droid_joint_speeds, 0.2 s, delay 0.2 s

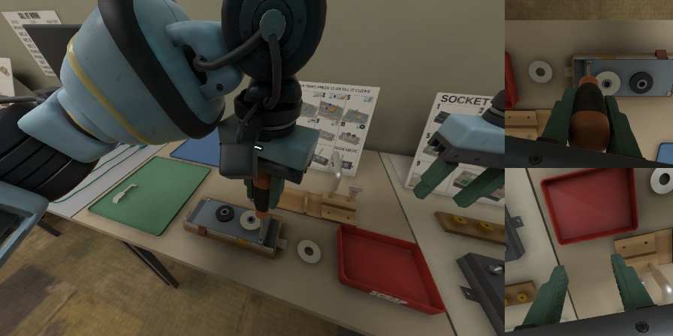R joints 137 68 -73 122 -68 112 -100, 387 -323 209, 0 0 -100, 35 94 0, 46. L joints 130 5 -67 99 -79 112 -117, 399 -31 210, 1 -1 -100, 56 83 0, 29. Torso joints 329. Base. Camera 223 -4 418, 76 -4 -65, -5 -100 0

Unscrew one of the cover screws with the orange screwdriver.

[0.00, 0.00, 0.00, 0.00, 0.00, 0.00, 0.00, 0.57, 0.12, 0.04, -0.13, -0.02, 0.09, -0.13, 2.03, 1.00, 0.000, 0.000, 0.000, 0.00]
